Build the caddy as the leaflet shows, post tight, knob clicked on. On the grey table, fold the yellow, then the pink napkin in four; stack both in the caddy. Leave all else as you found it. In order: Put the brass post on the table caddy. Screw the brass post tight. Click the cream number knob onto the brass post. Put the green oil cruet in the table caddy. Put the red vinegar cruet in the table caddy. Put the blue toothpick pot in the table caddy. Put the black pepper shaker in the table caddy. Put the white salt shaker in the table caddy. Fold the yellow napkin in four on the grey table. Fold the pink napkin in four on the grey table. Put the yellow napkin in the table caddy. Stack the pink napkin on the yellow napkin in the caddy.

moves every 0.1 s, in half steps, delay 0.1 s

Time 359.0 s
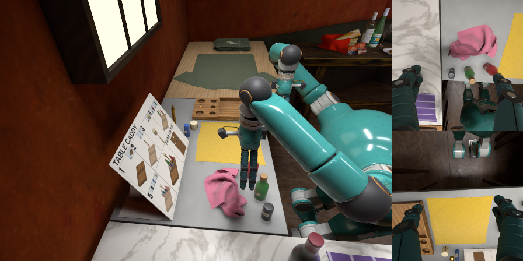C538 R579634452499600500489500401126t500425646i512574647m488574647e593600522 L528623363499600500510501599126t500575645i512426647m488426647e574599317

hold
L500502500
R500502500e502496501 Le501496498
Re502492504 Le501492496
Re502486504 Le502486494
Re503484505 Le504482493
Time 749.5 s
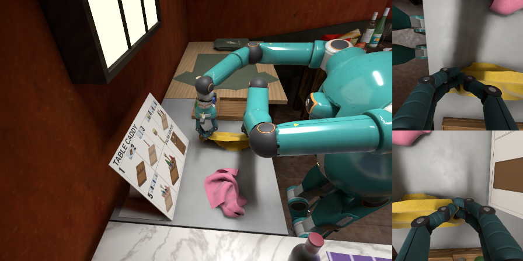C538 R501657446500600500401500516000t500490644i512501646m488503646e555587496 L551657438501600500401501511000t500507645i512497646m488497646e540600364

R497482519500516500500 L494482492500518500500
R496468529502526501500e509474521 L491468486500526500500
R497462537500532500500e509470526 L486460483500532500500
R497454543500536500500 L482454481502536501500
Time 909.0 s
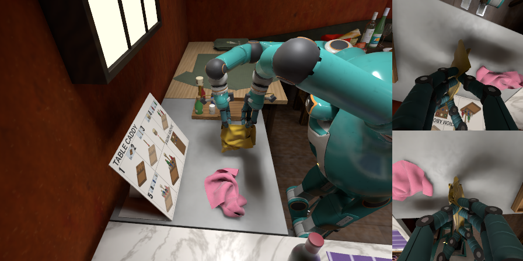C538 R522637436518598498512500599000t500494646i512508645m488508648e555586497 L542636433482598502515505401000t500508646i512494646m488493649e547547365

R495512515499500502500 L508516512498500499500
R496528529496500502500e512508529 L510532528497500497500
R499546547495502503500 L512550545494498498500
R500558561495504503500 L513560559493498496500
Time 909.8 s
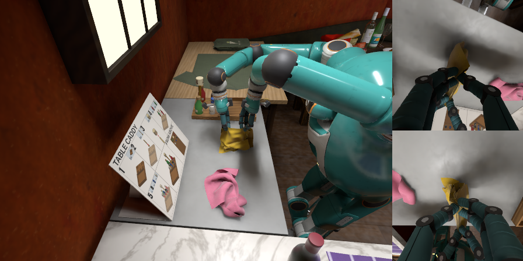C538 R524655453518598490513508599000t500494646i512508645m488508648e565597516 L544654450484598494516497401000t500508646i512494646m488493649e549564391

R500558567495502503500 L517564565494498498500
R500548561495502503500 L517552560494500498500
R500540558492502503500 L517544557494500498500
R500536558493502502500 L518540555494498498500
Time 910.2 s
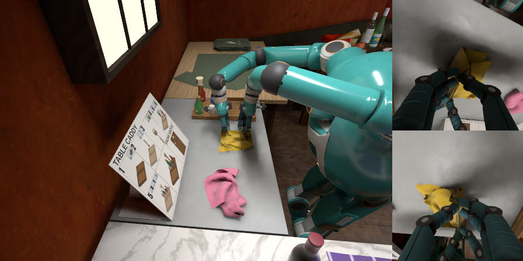C538 R525666464517597485514512598000t500494646i512508645m488508648e571601523 L545665462485598489517492402000t500508646i512494646m488494648e553574402

R499528552495502503500 L518534550494498498500
R497522540495502503500 L516526540496500499500
R496512523 L514516523
R494504510
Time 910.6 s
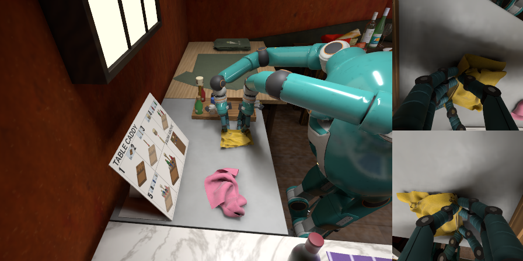C538 R527673475516597480515517597000t500494646i512508645m488508648e577604529 L546672472485598485518488402000t500508646i512494646m488494648e562585413

L510506504500500497500
hold
L511504502
R500500500500500500500 L500500500500500500500
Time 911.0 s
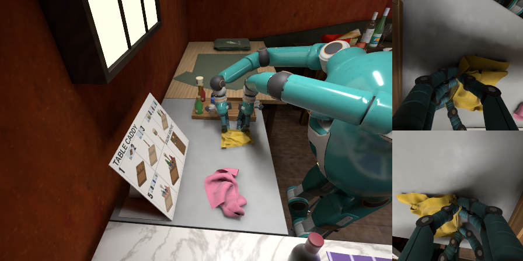C538 R527673475516597480515518597000t500494646i512508645m488508648e578604529 L547673473485598485518487402000t500508646i512494646m488494648e563586414

hold
hold
hold
R500500500 L500500500
hold
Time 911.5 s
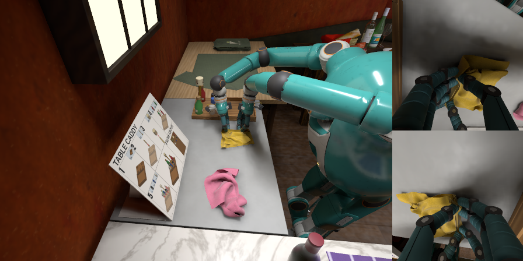C538 R527673475517597480515518597000t500494646i512508645m488508648e578604529 L546672473485598485518488402000t500508646i512494646m488494648e563586414

hold
hold
R500500500 L500500500
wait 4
Rt500514493i500494498m500487494 Lt500486492i500508496m500514493
Rt500504496i500499499m500495496 Lt500494496i500501499m500505496
Rt500493499i500506501m500505498 Lt500505499i500493500m500493498
Rt500488500i500509502m500509500 Lt500510500i500490501m500489499
Rt500487501i500509502m500510501 Lt500511501i500490501m500488500
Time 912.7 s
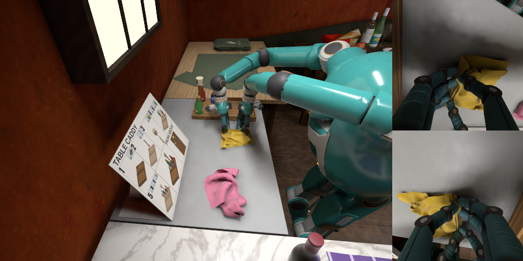C538 R527673475516597480515518597000t500493645i512509645m488508646e578604529 L546672473485598485518488402000t500509645i512492646m488493647e562586414

Rt500493501i500505501m500506501 Lt500506501i500494501m500493501
Li500498500m500497500
hold
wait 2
R499500502 L503502500
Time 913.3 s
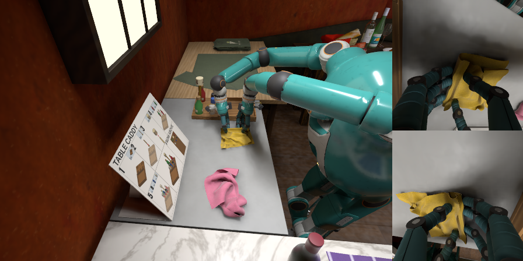C538 R527673475516597480515518597018t500482646i512517647m488517647e578604529 L546672473485598485518487402019t500518646i512483646m488483646e562586414

R493500505502500501500 L510504504
R492496512 L514498512500500497500
R499486523 L512486523
R502464528506500502500 L517468526504500498500
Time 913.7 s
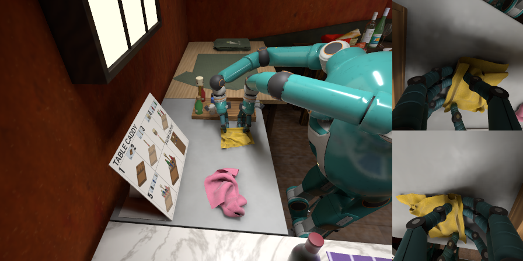C538 R526673477516597481515517597018t500482646i512517647m488517647e578604529 L548672474486598485518487402019t500518646i512483646m488483646e563586415

R500436521516498503500 L537446516511502499500
R495420506522492506500t500493500i500507500m500507500 L551434499517502499500t500507500i500492500m500493500
R494430489520486504500t500491500i500509500m500509500 L554432486521498497500t500509500i500491500m500491500
R496454486514484502500 L541446477517490496500
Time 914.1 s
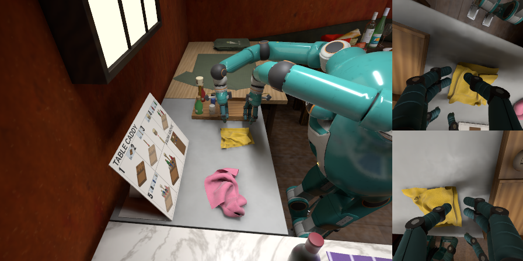C538 R525659480513599492511506599025t500478646i512521647m488520647e577596531 L557660477486599494517496402025t500522646i512479646m488479646e562577413

R499480492 L513470469505478497500
L492490467498468496500
L480498462495464496500
L477500459494462495500
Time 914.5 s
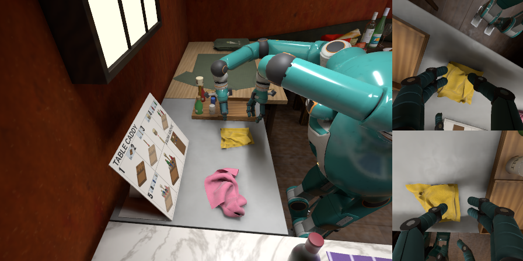C538 R525655479513599497505502600036t500473646i512526647m488526647e575593529 L558654469490599496538500407036t500527646i512474646m488474647e555568404

L476500458493462496500
L476502461494462498500
L476502461494462498500
L476500461494462498500e487492478
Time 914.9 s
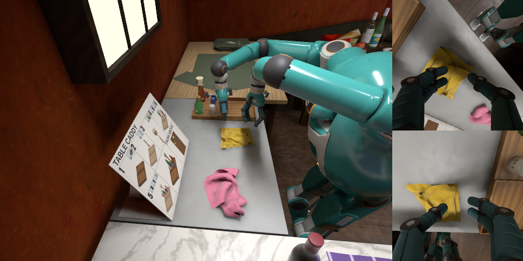C538 R525655479513599497505502600036t500473646i512526647m488526647e575593529 L554655461494599490560496420036t500527646i512474646m488474647e553567400

L476500461494462498500e490490478
L476500461494464498500
L477500459497464497500
L476504458498462499500
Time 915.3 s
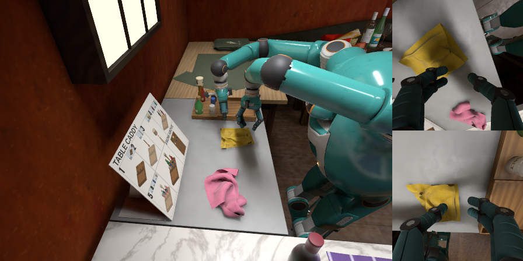C538 R525654479513599497505502600036t500473646i512526647m488526647e575593529 L549655453499599485579492440036t500527646i512474646m488474647e550566395

L474500459500462500500
L477500459500462500500
L477502456500462500500
R498500493500492500500 L476502458502462501500
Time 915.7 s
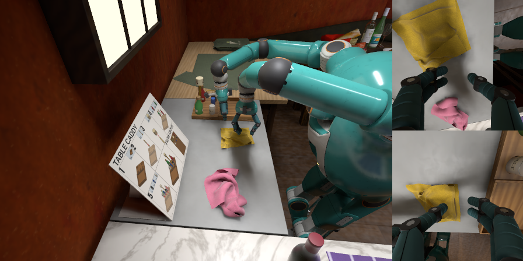C538 R525655479513599497505502600036t500473646i512526647m488526647e575593529 L544655443503599486593492465036t500527646i512474646m488474647e546565386

R499500480496478499500 L476500458502462501500
R499500467494468498500 L476500458502462501500
R499500465494464498500 L476500458502462501500e493486459
R499500465493462499500 L476500458502464501500e496484459
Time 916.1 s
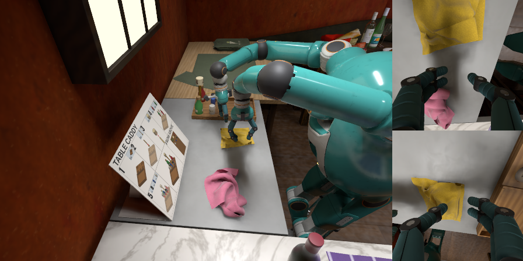C538 R525655474515599497488505599036t500473646i512526647m488526647e573594526 L539655434506599489600493493036t500527646i512474646m488474647e544563377

R499500465493462499500 L476500458502464501500e494488458
R499500465493464499500 L476500458502462501500e495490456
R499504465494464498500 L474502456502462501500e497490458
R498500466493462499500 L476498458503462503500
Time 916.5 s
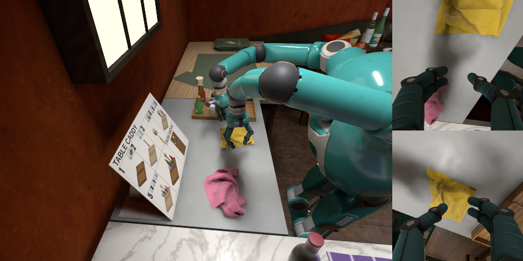C538 R525655466517599496461510592036t500473646i512526647m488526647e569596522 L533655425508599492598494521036t500527646i512474646m488474647e542560368

R500502466494462500500 L477502456500462503500
R499500465496462502500 L476502458500462503500
R499500465499462502500e482494471 L476500458500462503500
R499502465499464502500 L477500456500462503500
